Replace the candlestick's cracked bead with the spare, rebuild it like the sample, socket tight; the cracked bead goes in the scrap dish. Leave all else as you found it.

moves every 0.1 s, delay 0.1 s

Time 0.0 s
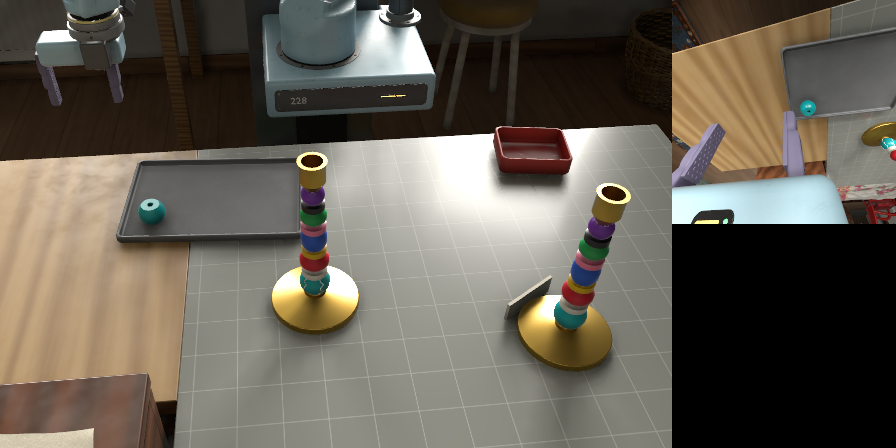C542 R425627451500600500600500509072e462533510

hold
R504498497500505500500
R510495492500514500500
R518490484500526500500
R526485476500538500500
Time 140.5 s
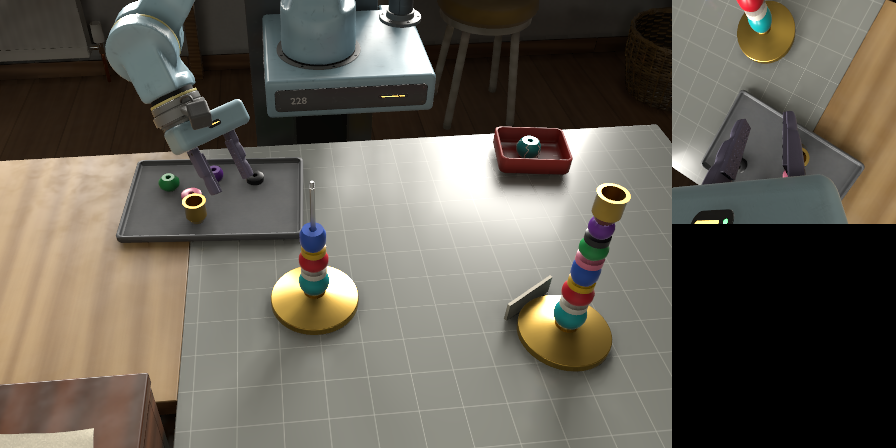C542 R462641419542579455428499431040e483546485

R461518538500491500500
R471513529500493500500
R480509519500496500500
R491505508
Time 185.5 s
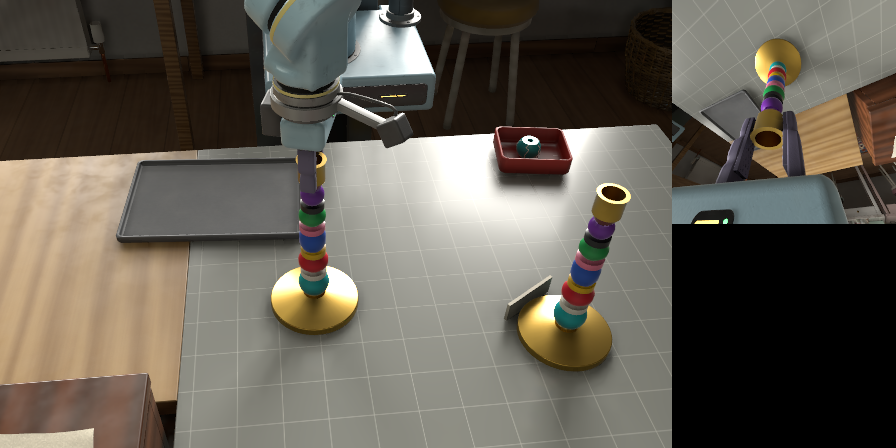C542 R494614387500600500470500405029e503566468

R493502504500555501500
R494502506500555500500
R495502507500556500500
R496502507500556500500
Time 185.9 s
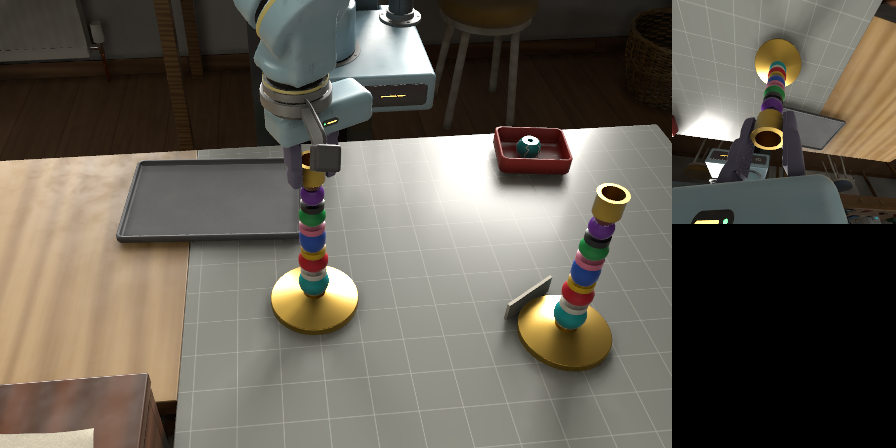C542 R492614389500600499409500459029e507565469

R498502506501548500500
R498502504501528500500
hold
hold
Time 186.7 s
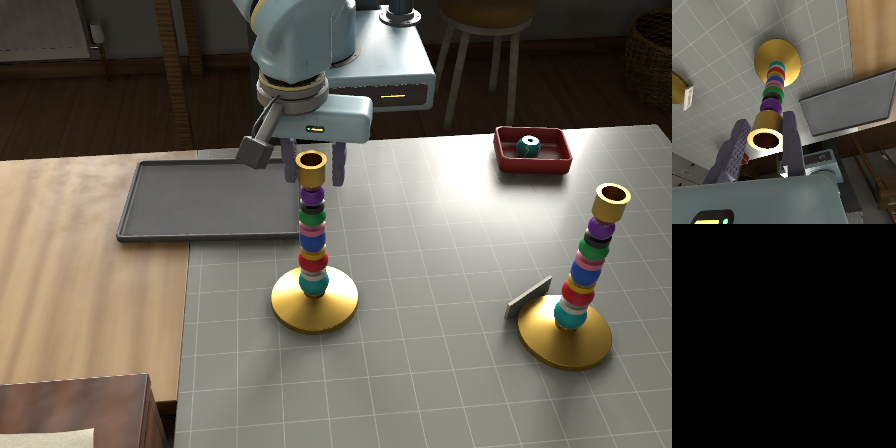C542 R491614391500600500401500513044e511564471

R500500500500499500500
R499500498500484500500
R497499494500463500500
R497499492500450500500
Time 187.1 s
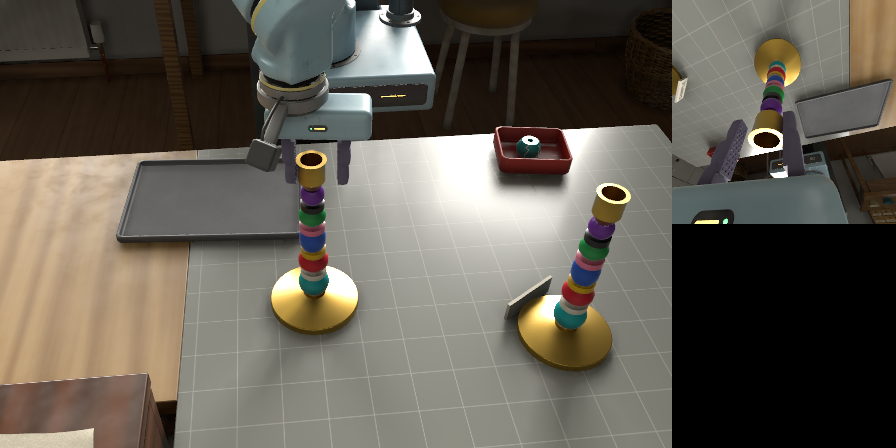C542 R491614390500600500400500496044e511564470

R501500491500445500500
R505500492500445500500
R506500494500447500500
R508500495500447500500
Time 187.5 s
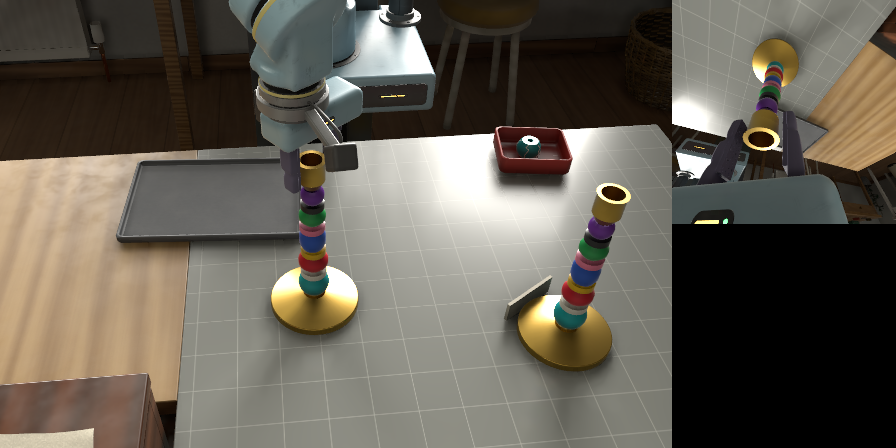C542 R492614387500600500434500425044e504566468

R509500496500446500500
R509501498500445501500
R509500501500445500500
R509500503500445500500
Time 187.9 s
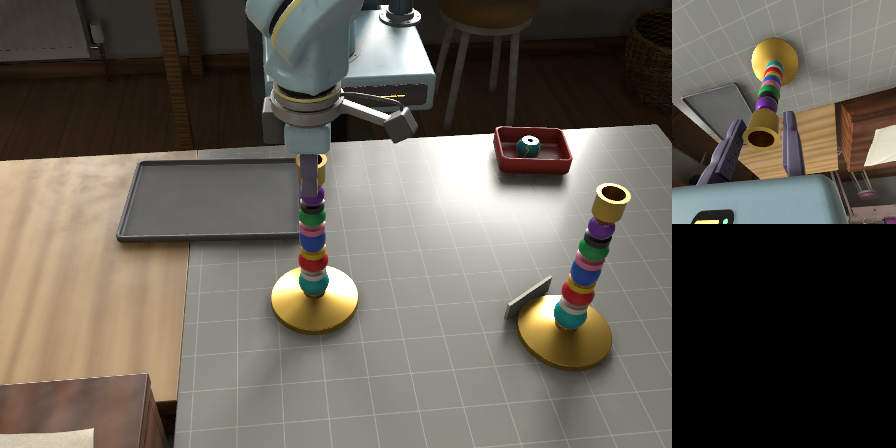C542 R495614386500600500510500400044e502568467

R508500504500445500500
R508500506500444500500
R506500507500444500500
R505500509500443500500
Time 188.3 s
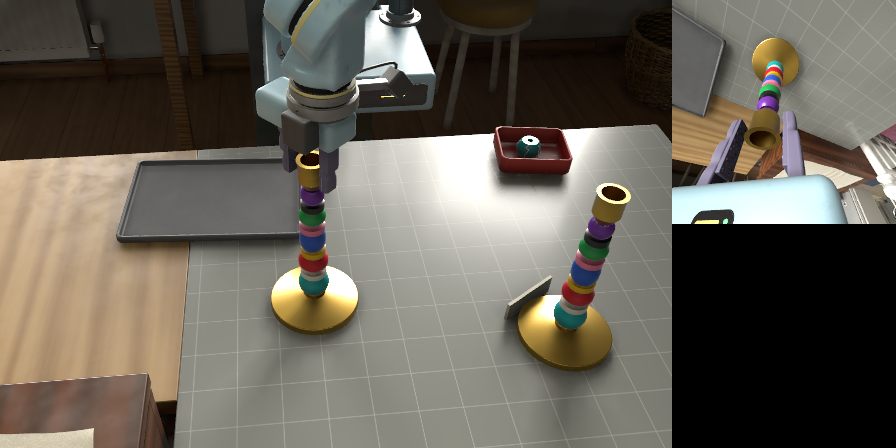C542 R499614388500600500581500441044e501564469

R503499509500444500500
R500499510500445501500
R498500509500445501500
R497500509500444500500
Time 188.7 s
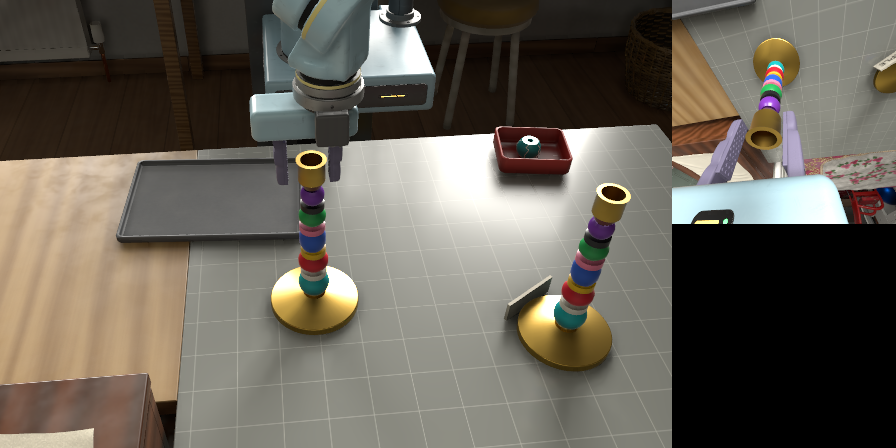C542 R500614392499600500598501522044e498559473

R495500507500447500500
R494500506500448500500
R493499505500448500500
R491500504500447500500
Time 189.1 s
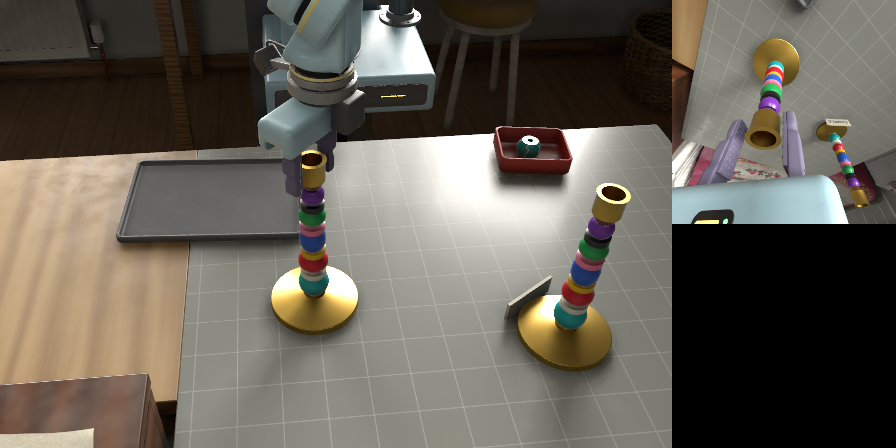C542 R497614395499600500551500586044e493555476

R491500502500448500500
R491500500500449500500
R492500499500452500500
R495500499500471500500
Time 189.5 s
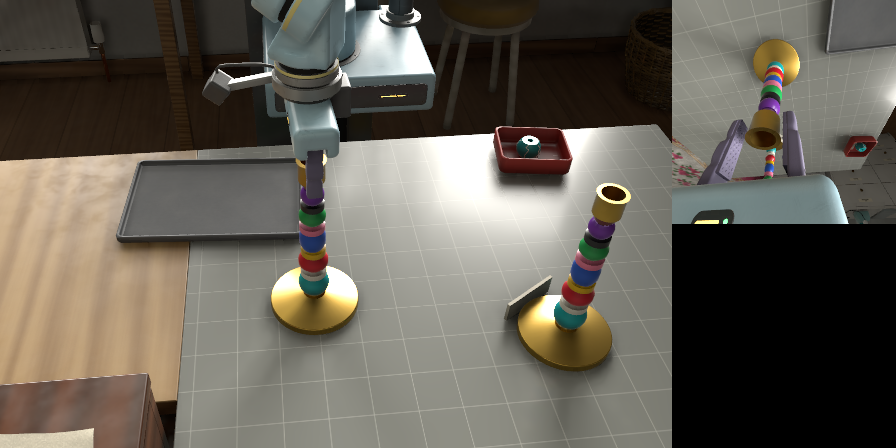C542 R494614396499600500477500597044e487554476

R498500499500490500500
hold
hold
R501500498501500499493
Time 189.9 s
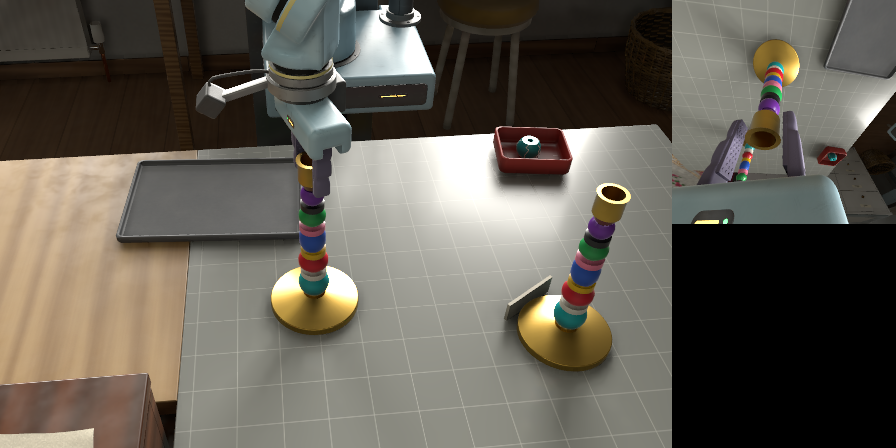C542 R493614395499600500460500592044e485555476

R502500496501500499460
R502501497500500499460
R501500500500500500469
hold
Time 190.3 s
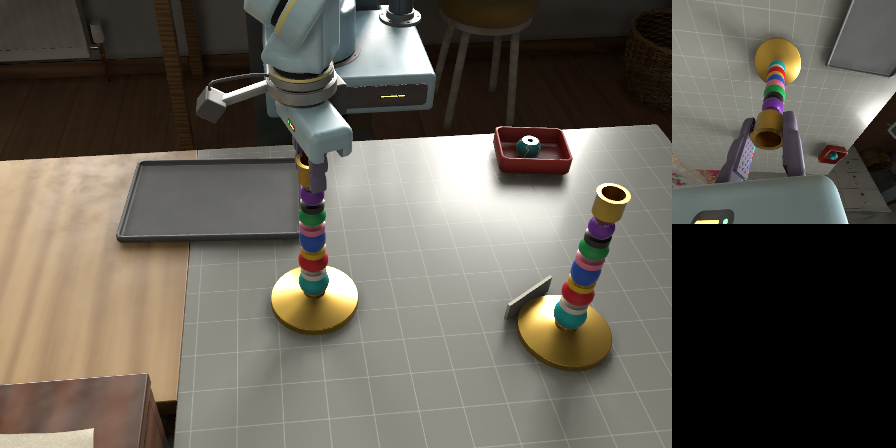C542 R493614394500600500460500592030e485556475

R501500500500503500500
R503500501500521500500
R506501501500540500500
R507501501500550500500
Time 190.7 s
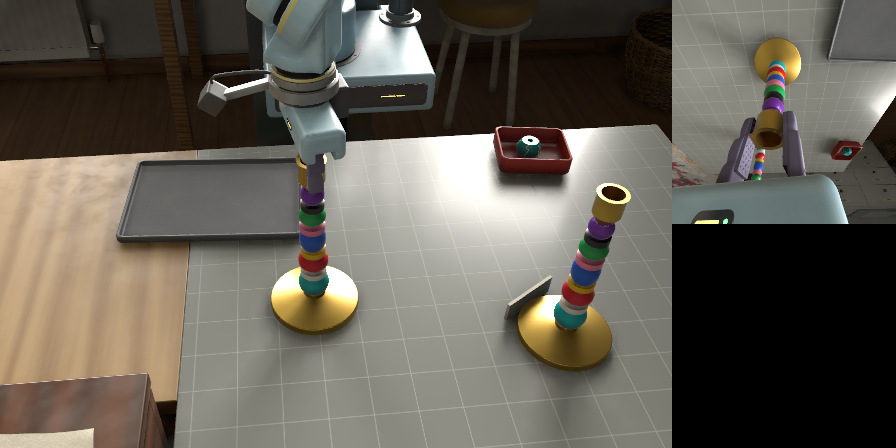C542 R494614394500600500481500598029e486556475

R507501499501552500500
R507501498501552500500
R506501496501552500500
R505501495501553500500
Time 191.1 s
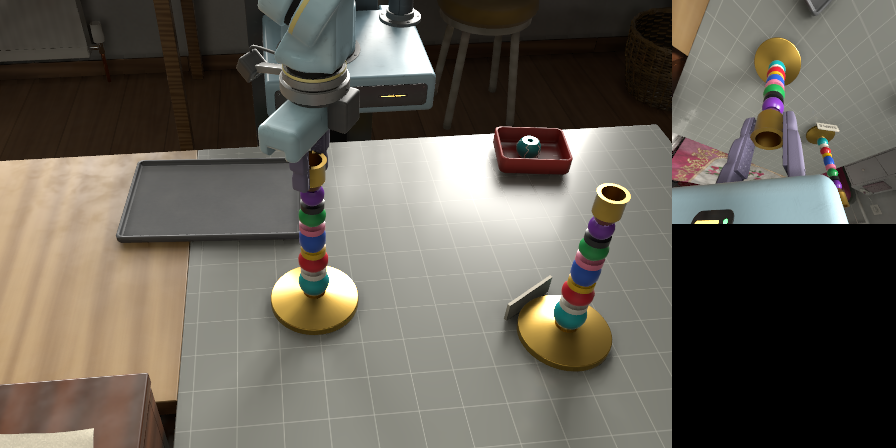C542 R497614394501600500556500583029e491555475

R504502494501554500500
R503502493501555500500
R502502493501555500500
R500502493501555500500
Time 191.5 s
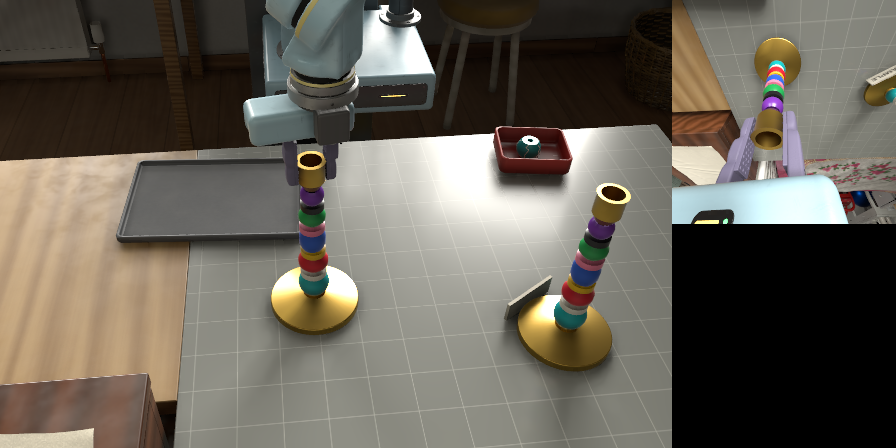C542 R498614391500600500599500515029e497558473

R498502493501555500500
R497502493501555499500
R495502494501555499500
R494502494501555499500
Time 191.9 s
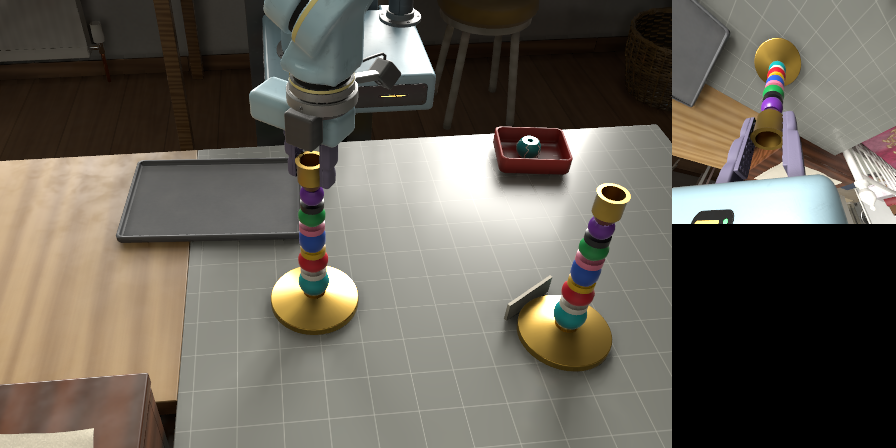C542 R498614389500600500578500438029e501562471

R492502495501556500500
R492502497501555500500
R491502499501556500500
R491502500501555500500
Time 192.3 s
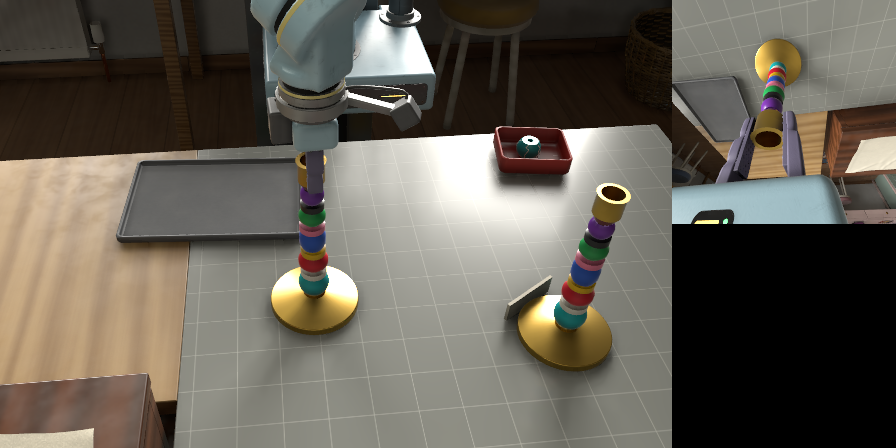C542 R496614387500600500506500400029e503566468

R491502502501555500500
R492502504501555500500
R493502505501555500500e505496503
R493502506501556500500
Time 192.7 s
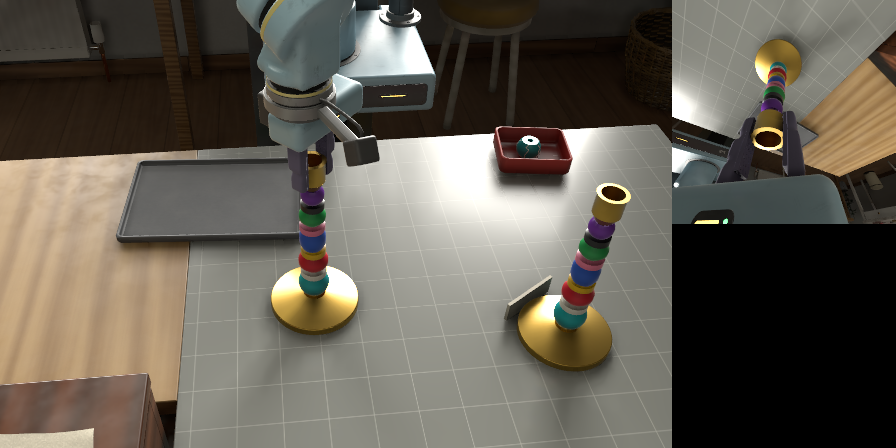C542 R493614388501600500430500429029e505566468

R495502507501555500500
R497502508502555500500
R498502507502545500500
R498502504501524500500
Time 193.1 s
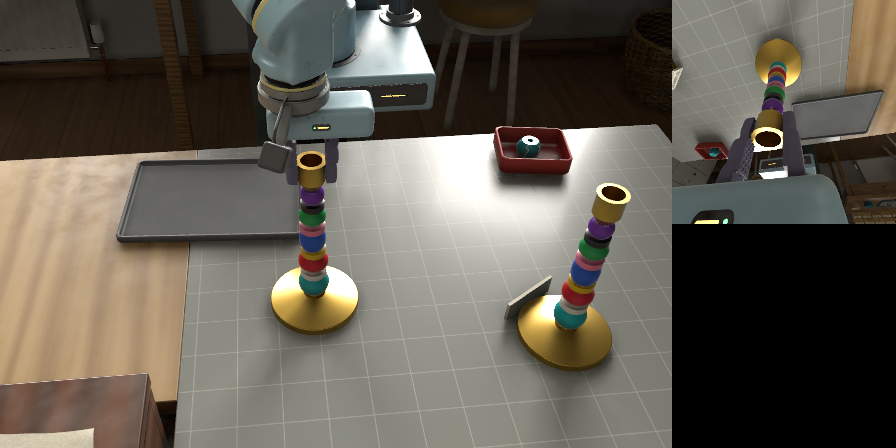C542 R491614391500600499400500502029e509564470

hold
hold
R499502501501499500515
hold
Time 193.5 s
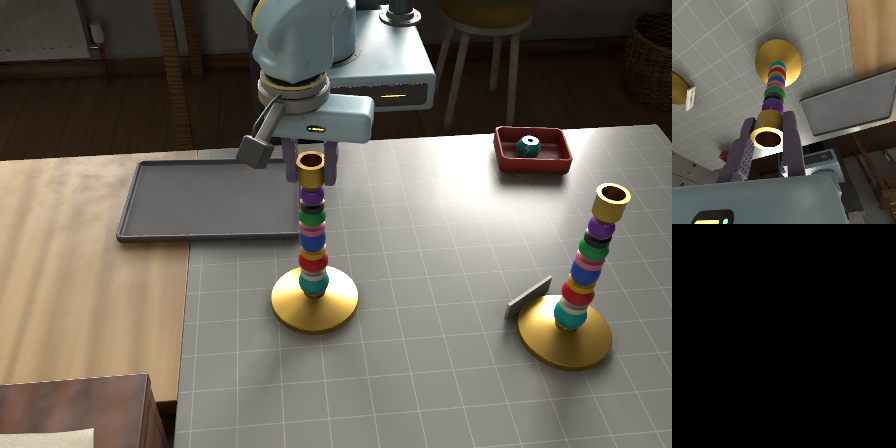C542 R491614391500600500401500514029e511564470

hold
hold
R499499500500498500500
R498499497500480500500
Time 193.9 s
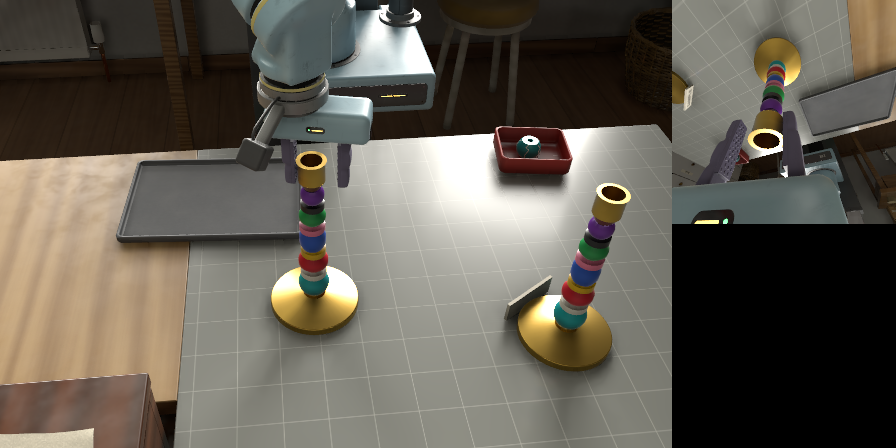C542 R491614391500600500401500514044e511564470

R497499493500459499500
R498500492500449499500
R501500492500447500500
R505500493500447500500
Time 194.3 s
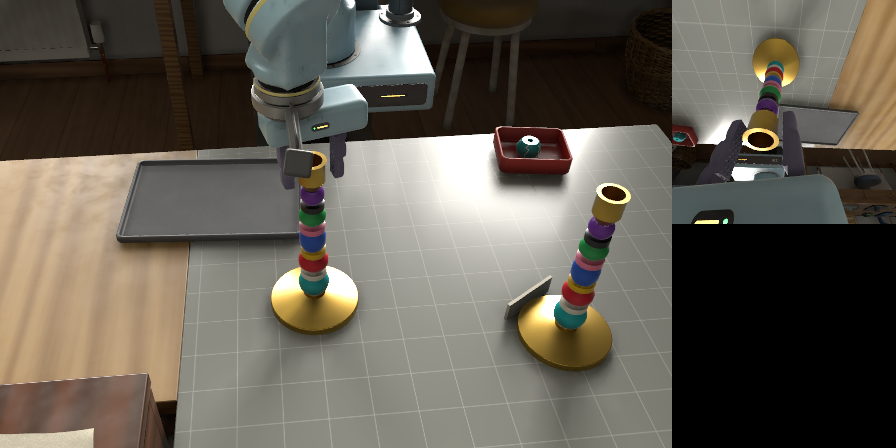C542 R490614389501600500410501456044e506565469

R507501493500447499500
R507500495499447500500
R509500497499446500500
R510499499500445500500
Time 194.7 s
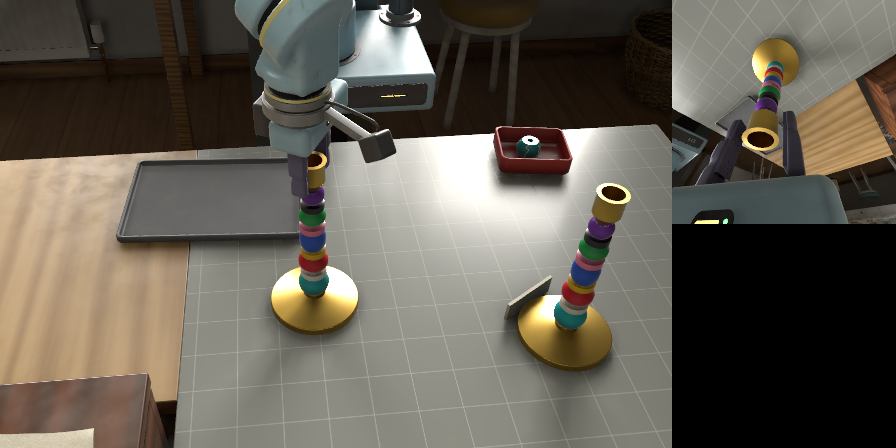C542 R493614386500600500471500404044e502568467

R509500500500445500500
R509500503500444499500
R508500505500445500500
R507500506500445500500
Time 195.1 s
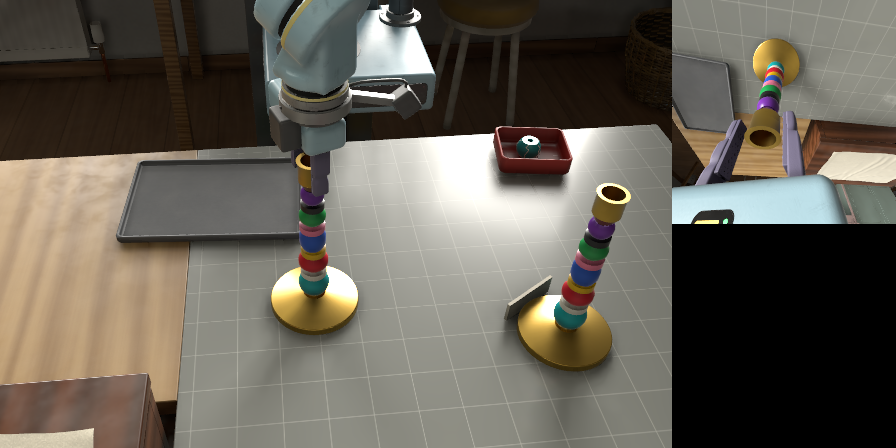C542 R497614387501600500551500414044e501567468

R507500507500445500500
R505500508499445500500
R503500509499444499500
R500499510500445499500
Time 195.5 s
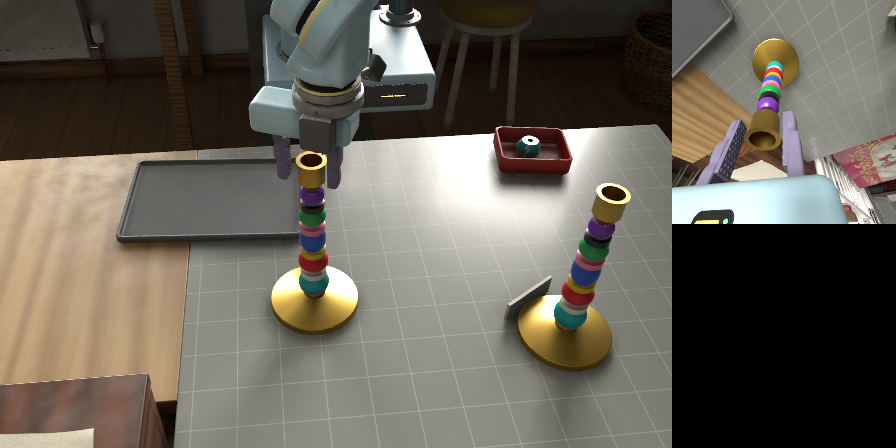C542 R500614390500600500598500480044e499561471

R498499509500445500500
R497500509499445500500
R495500508499445500500
R493500507500446500500
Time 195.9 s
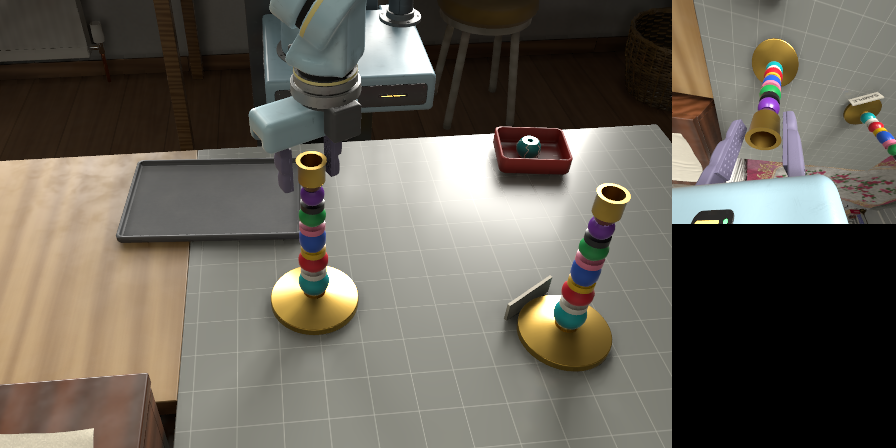C542 R499614394501600500581499559044e495556474

R493500505500447500500
R492499503499449500500
R491500501499450500500
R491500500500450500500
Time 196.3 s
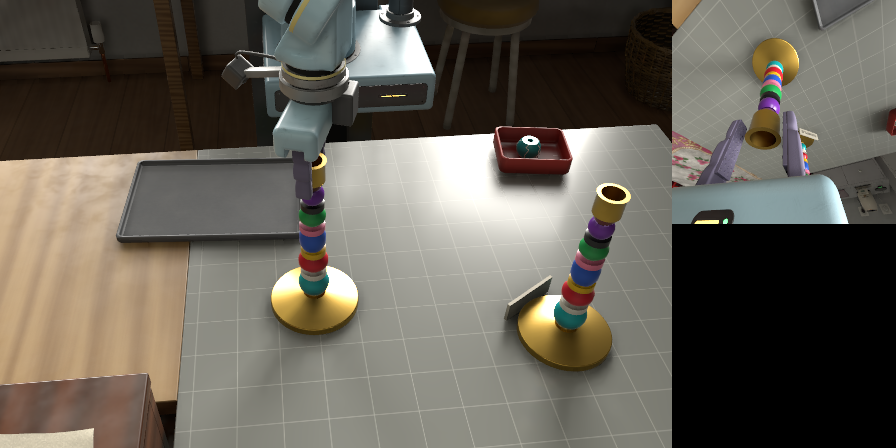C542 R495614396500600500515500599044e489554476

R492500499500452499500
R495500499500469499500
R498500499500488500500
hold
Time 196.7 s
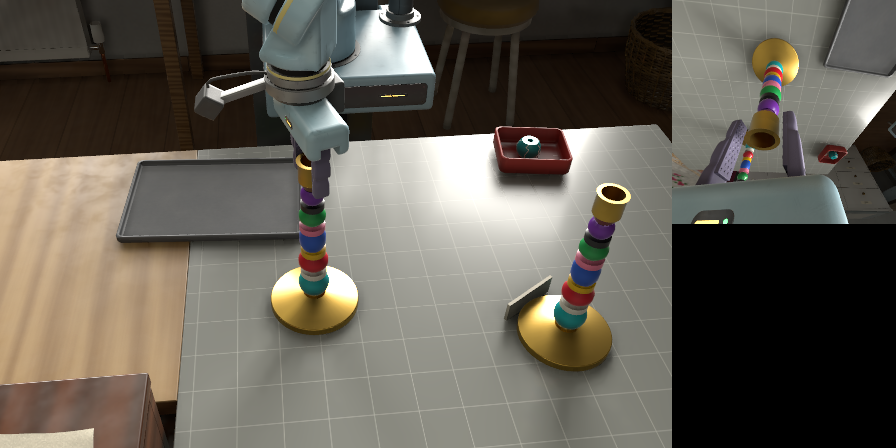C542 R493614395501600500460500592044e484555476

R500500500
hold
hold
R501500498500500500493
